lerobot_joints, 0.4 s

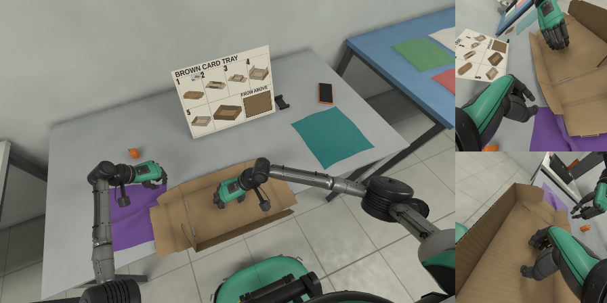R joints 49 25 -69 87 71 -56 -35, 434 44 822, 0 0 -100, 11 99 0, 52, tips 15 14 124, 21 80 125, 4 80 125, -12 81 122, -27 83 109. L joints 54 33 -35 51 83 -81 -77, 575 270 878, -1 0 -100, -23 97 0, 3, tips 15 -34 124, 16 -60 126, 6 -44 74, -10 -40 66, -22 -39 60. Torso joints 313. Base. Camera 201 111 1601, 49 -15 -86, -34 -94 -4
{"right_j1.pos": 49.5, "right_j2.pos": 24.6, "right_j3.pos": -68.9, "right_j4.pos": 86.9, "right_j5.pos": 70.9, "right_j6.pos": -55.8, "right_j7.pos": -34.6, "right_grip.pos": 54, "right_thumb_x.pos": 14.7, "right_thumb_y.pos": 13.7, "right_thumb_z.pos": 124.2, "right_index_x.pos": 21.0, "right_index_y.pos": 79.8, "right_index_z.pos": 125.4, "right_middle_x.pos": 3.8, "right_middle_y.pos": 80.5, "right_middle_z.pos": 125.3, "right_ring_x.pos": -12.4, "right_ring_y.pos": 80.9, "right_ring_z.pos": 121.8, "right_little_x.pos": -27.4, "right_little_y.pos": 83.1, "right_little_z.pos": 109.4, "left_j1.pos": 54.0, "left_j2.pos": 33.1, "left_j3.pos": -35.5, "left_j4.pos": 51.2, "left_j5.pos": 83.2, "left_j6.pos": -81.3, "left_j7.pos": -77.3, "left_grip.pos": 3, "left_thumb_x.pos": 14.9, "left_thumb_y.pos": -33.9, "left_thumb_z.pos": 124.0, "left_index_x.pos": 15.7, "left_index_y.pos": -59.6, "left_index_z.pos": 125.8, "left_middle_x.pos": 6.1, "left_middle_y.pos": -43.8, "left_middle_z.pos": 74.2, "left_ring_x.pos": -9.7, "left_ring_y.pos": -39.9, "left_ring_z.pos": 66.1, "left_little_x.pos": -21.6, "left_little_y.pos": -39.2, "left_little_z.pos": 59.9, "t1.pos": 313.4, "forward.pos": 0.0, "left.pos": 0.0, "turn_left.pos": 0.0}

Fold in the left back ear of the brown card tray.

{"right_j1.pos": 48.6, "right_j2.pos": 23.7, "right_j3.pos": -69.2, "right_j4.pos": 84.7, "right_j5.pos": 71.0, "right_j6.pos": -54.7, "right_j7.pos": -36.2, "right_grip.pos": 54, "right_thumb_x.pos": 14.8, "right_thumb_y.pos": 13.4, "right_thumb_z.pos": 124.2, "right_index_x.pos": 20.9, "right_index_y.pos": 79.8, "right_index_z.pos": 125.5, "right_middle_x.pos": 3.8, "right_middle_y.pos": 80.6, "right_middle_z.pos": 125.2, "right_ring_x.pos": -12.3, "right_ring_y.pos": 81.1, "right_ring_z.pos": 121.8, "right_little_x.pos": -27.4, "right_little_y.pos": 83.2, "right_little_z.pos": 108.9, "left_j1.pos": 53.1, "left_j2.pos": 31.8, "left_j3.pos": -35.5, "left_j4.pos": 48.3, "left_j5.pos": 82.7, "left_j6.pos": -79.4, "left_j7.pos": -79.8, "left_grip.pos": 3, "left_thumb_x.pos": 15.0, "left_thumb_y.pos": -33.6, "left_thumb_z.pos": 124.1, "left_index_x.pos": 15.6, "left_index_y.pos": -59.8, "left_index_z.pos": 125.8, "left_middle_x.pos": 6.1, "left_middle_y.pos": -43.8, "left_middle_z.pos": 74.1, "left_ring_x.pos": -10.5, "left_ring_y.pos": -39.9, "left_ring_z.pos": 65.9, "left_little_x.pos": -20.5, "left_little_y.pos": -39.2, "left_little_z.pos": 59.6, "t1.pos": 313.3, "forward.pos": -0.1, "left.pos": 0.0, "turn_left.pos": 0.0}
